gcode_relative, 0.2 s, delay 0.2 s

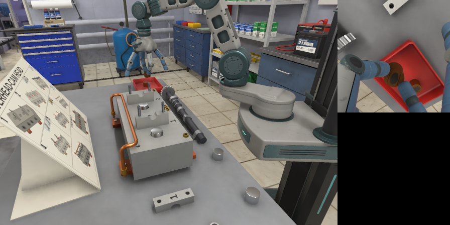R 572 -234 124, 0 0 -100, 49 -87 0, 25, tips 0 -21 156, 97 0 156, 0 23 157, -98 0 155. Base. Camera 386 738 413, 8 -88 -47, -100 -8 -3

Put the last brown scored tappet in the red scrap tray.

G91 G1 X1.6 Y-10.9 Z-4.1 A0.0 B0.0 C-1.4 S9.9
